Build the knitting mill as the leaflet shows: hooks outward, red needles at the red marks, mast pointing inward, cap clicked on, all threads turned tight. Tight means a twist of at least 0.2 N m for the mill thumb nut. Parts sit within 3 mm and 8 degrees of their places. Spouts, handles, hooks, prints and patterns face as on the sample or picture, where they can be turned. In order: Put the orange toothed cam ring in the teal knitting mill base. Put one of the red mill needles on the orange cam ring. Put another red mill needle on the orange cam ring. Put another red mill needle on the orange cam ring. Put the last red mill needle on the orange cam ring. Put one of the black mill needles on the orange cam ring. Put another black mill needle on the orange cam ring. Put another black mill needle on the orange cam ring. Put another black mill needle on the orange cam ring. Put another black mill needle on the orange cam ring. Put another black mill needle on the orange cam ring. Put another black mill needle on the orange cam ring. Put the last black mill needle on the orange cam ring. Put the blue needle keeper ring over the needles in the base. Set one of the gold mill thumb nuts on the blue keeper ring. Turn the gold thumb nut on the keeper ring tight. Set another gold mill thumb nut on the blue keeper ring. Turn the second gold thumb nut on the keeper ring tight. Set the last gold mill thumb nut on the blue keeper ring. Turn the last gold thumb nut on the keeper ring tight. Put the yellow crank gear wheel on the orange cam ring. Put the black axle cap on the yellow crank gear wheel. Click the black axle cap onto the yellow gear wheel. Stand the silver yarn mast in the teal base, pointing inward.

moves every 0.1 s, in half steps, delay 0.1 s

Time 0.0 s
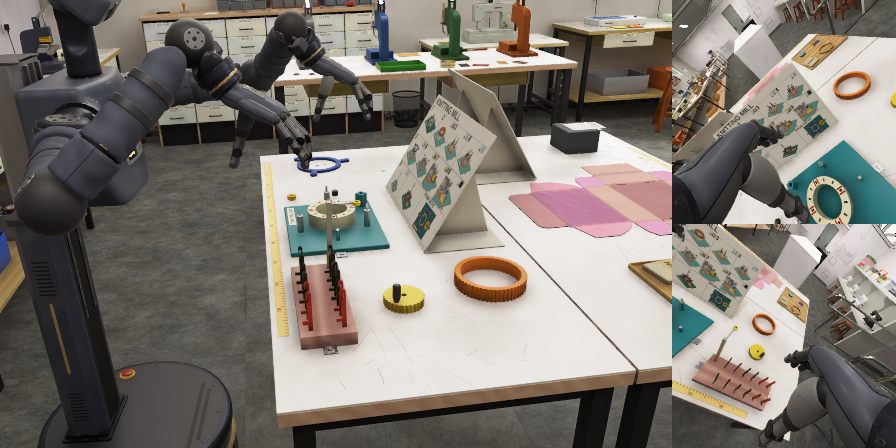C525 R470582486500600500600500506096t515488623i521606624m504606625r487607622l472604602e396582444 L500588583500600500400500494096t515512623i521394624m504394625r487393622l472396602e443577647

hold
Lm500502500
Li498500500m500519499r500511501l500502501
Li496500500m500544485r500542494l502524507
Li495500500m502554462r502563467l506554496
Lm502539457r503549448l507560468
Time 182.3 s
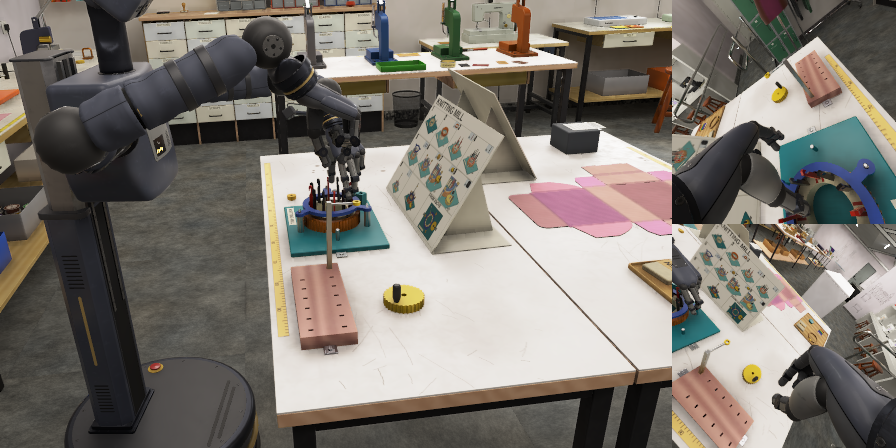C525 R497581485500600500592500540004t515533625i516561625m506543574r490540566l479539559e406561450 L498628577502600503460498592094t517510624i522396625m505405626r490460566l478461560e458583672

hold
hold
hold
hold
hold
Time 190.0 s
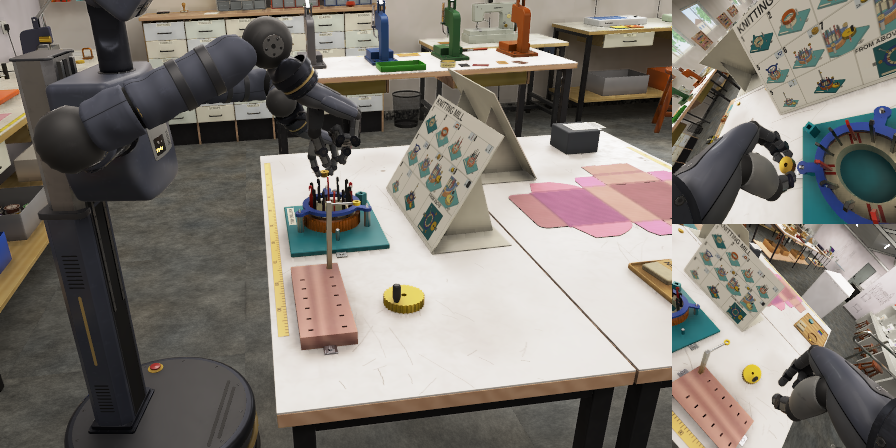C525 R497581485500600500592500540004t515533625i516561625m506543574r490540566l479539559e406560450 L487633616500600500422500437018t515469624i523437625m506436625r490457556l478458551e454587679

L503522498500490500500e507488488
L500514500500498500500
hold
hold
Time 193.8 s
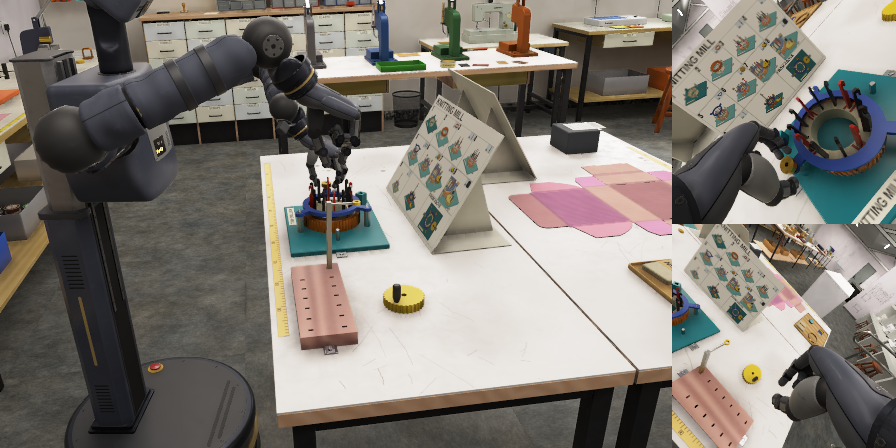C525 R497581485500600500592500540004t515533625i516561625m506543574r490540566l479539559e406560450 L488640615500600500401500514033t515478624i524429625m507429625r490460563l479461557e441575696

Lr500500502
L507500500
L514500500l500500501
L521500508r500500501
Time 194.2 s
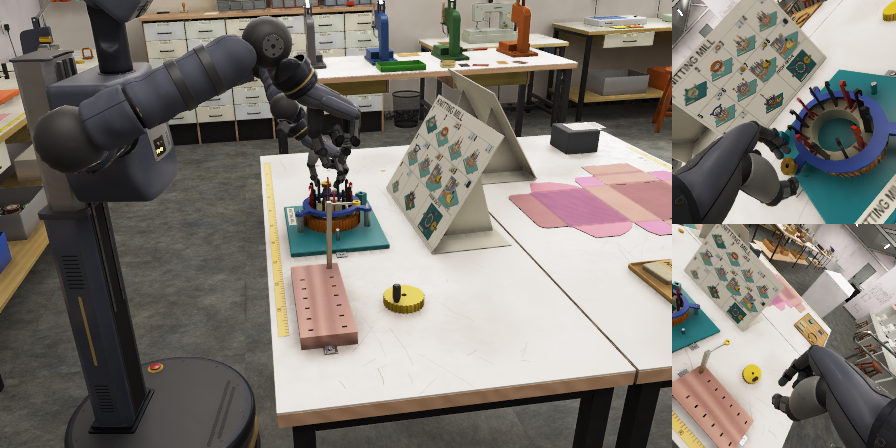C525 R497581485500600500592500540004t515533625i516561625m506543574r490540566l479539559e406560450 L489640616500600500401500514034t515478624i523428625m507429625r490459565l479461559e441575695

L524500515
L529500515t500497500
L529500508
L530500495t501493500
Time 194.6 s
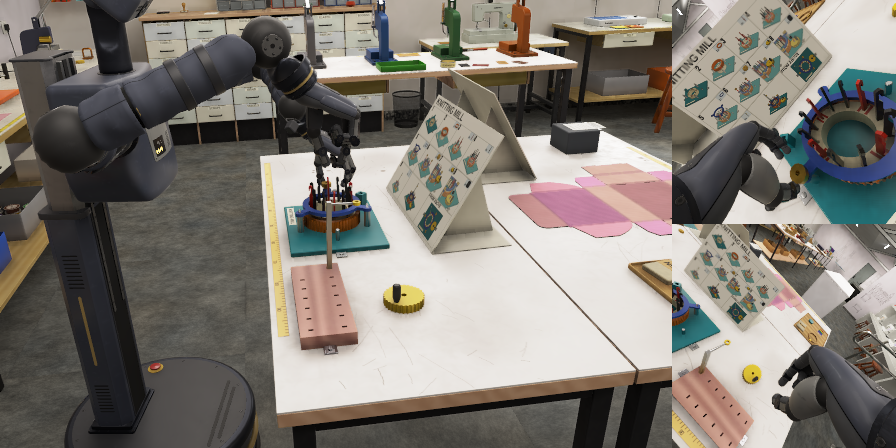C525 R497581485500600500592500540004t515533625i516561625m506543574r490540566l479539559e406560450 L494640618500600500401500514039t514483625i523428625m507429625r490459566l478461560e441575696

L526500481t502493499
L512500471t503495499e521494477
L497500466t505496500e522492474
L482500469t505499501
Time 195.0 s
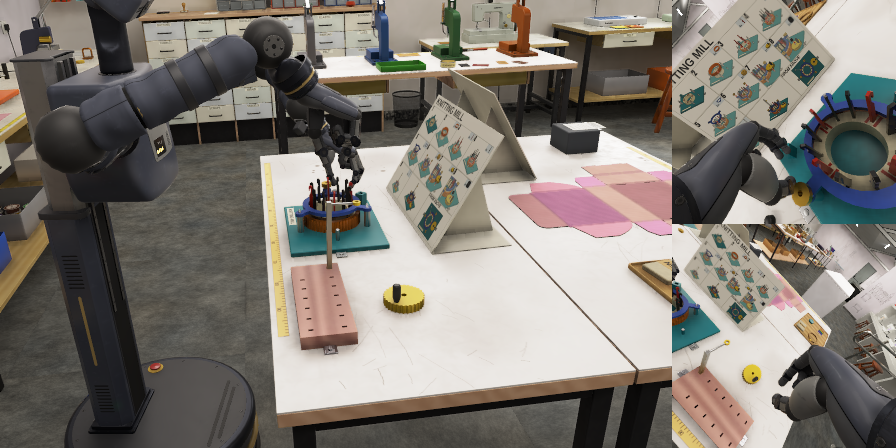C525 R497581485500600500592500540004t515533625i516561625m506543574r490540566l479539559e406560450 L498640615500600500401500514029t512473623i523428625m507429625r490459566l478461560e444575693

L470502479t505503501
L466502495t504507501
L469502511t502509501
L476502522t499511502
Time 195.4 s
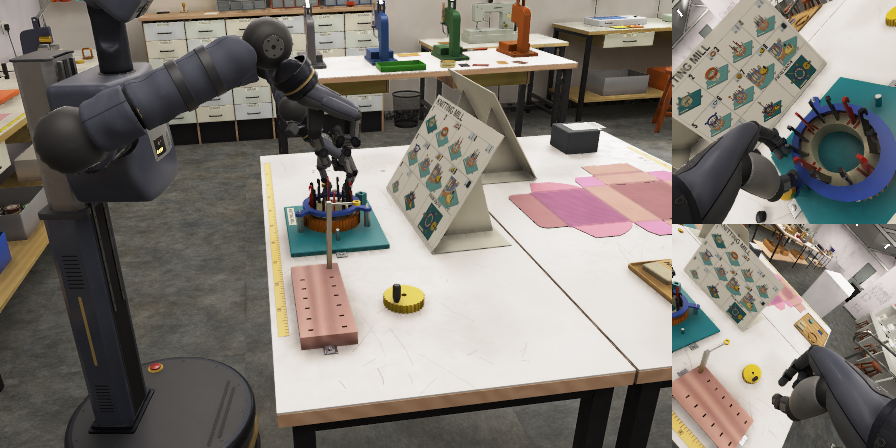C525 R497581484500600500592500540004t515533625i516561625m506543574r490540566l479539559e405560450 L493640611500600500401500514026t520470623i523428625m507429625r490459566l478461560e446574690

L488504529t495511502
L502504532t493509501
L511502531t491504500
L521502522t491498499
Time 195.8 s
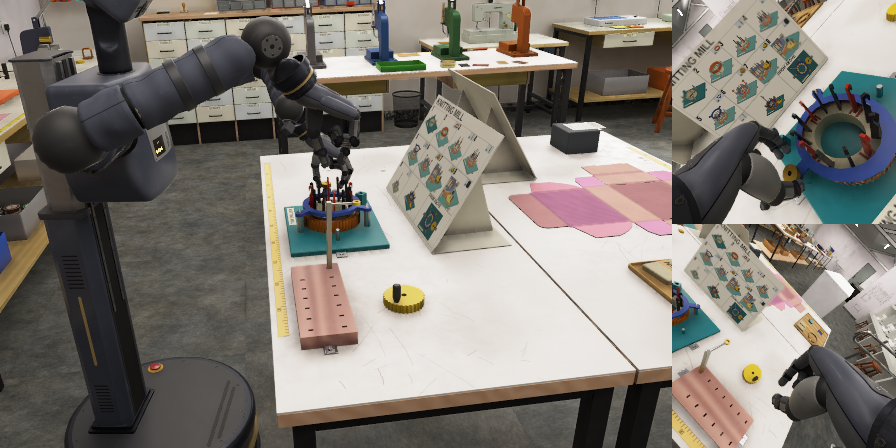C525 R497581484500600500592500540004t515533625i516561625m506543574r490540566l479539559e405560450 L491640616500600500401500514041t520485625i523428625m507429625r490459566l478461560e442575695

L528500511t494494499
L527500494t497494499
L523500480t501495500
L512500471t503496500e523494473
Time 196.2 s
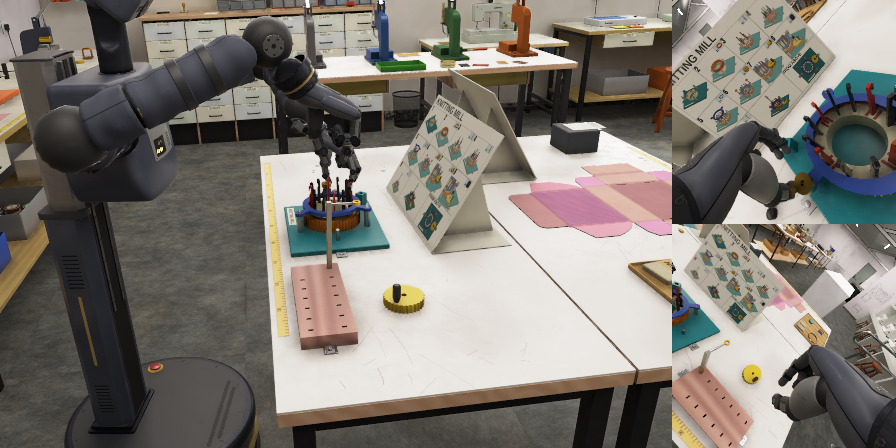C525 R497581485500600500592500540004t515533625i516561625m506543574r490540566l479539559e406560450 L497641617500600500401500514037t510481624i523428625m507429625r490459566l478461560e442575695

L498500468t506497500e519492478
L482500471t508499500
L470502479t509503501
L465502494t508507502
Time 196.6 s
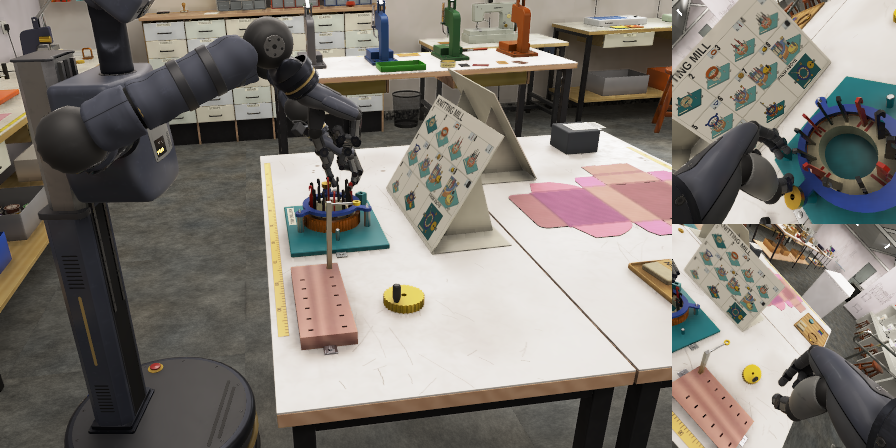C525 R498581485500600500592500540004t515533625i516561625m506543574r490540566l479539559e406561450 L497640612500600500401500514026t513470622i523428625m507429625r490459566l478461560e446574691

L466504510t505510502
L475504523t500511502
L485504529t497510501
L501502531t494507501
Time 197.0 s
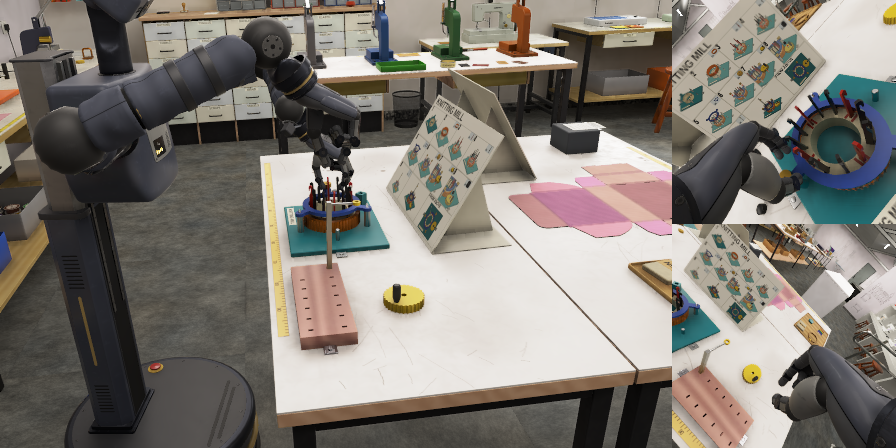C525 R497581484500600500592500540004t515533625i516561625m506543574r490540566l479539559e405560450 L491641613500600500401500514034t523478624i523428625m507429625r490459566l478461560e444575692

L511502529t492503500
L521500522t491499500
L528500511t493494499
L528500496t496493499e511494488
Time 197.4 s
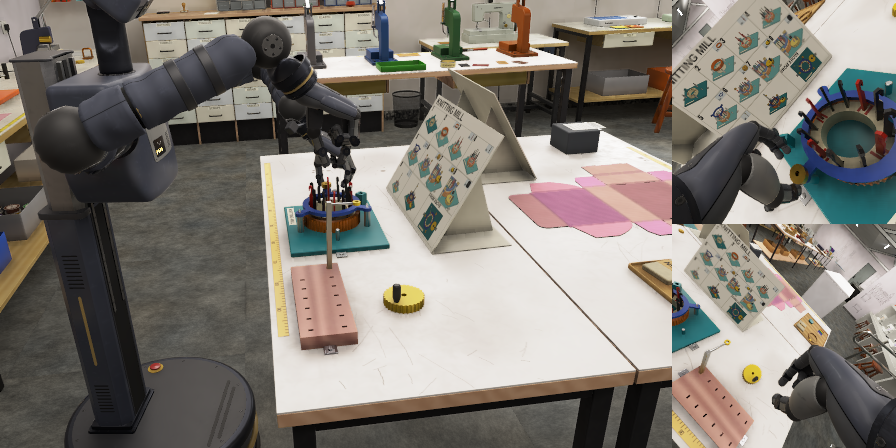C525 R497581485500600500592500540004t515533625i516561625m506543574r490540566l479539559e406560450 L494641618500600500401500514042t514486625i523428625m507429625r490459566l478461560e441576696

L525500484t500493499e517492482
L515500486t502494500
hold
Lt505497501
